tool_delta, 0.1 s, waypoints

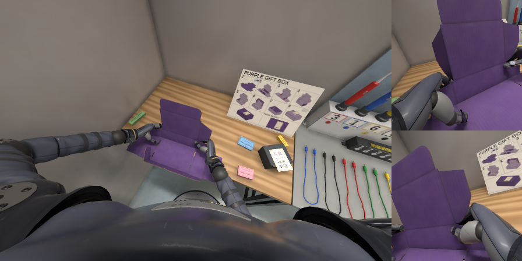R 6 660 324, -75 42 50, 47 -19 86, 0, tips 18 44 123, 21 56 127, 4 51 125, -12 49 119, -27 47 108. L -209 674 369, 55 83 -3, -43 26 -87, 60, tips 15 -10 125, 15 -85 125, 3 -84 125, -12 -85 122, -27 -87 110. Base. Head 5 59. Camera 723, 0 86 52, 100 0 0

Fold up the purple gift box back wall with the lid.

R501496512501499501500t503537477i498471486m501489494r500501500l500501501 L481517479498501505499t500500500i509504500m501500500r500500500l500501500 E503496
